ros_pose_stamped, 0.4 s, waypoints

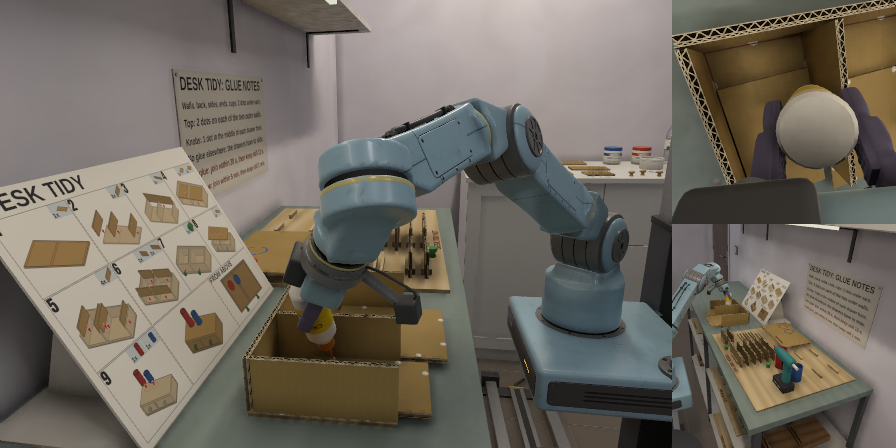R 510 493 958, 40 -33 -85, 3 -93 38, 37. Base. Camera 381 976 1205, 18 -95 -26, -98 -18 -3
pose: {position: {x: 0.5103, y: 0.4928, z: 0.9582}, orientation: {x: 0.961, y: 0.053, z: 0.199, w: 0.184}}
gripper: {position: 0.0366}
base: {forward: 0.0000, left: 0.0000, turn_left: 0.000}

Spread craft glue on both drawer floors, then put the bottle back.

pose: {position: {x: 0.5115, y: 0.4937, z: 0.9621}, orientation: {x: 0.961, y: 0.053, z: 0.200, w: 0.185}}
gripper: {position: 0.0328}
base: {forward: 0.0001, left: 0.0001, turn_left: -0.001}
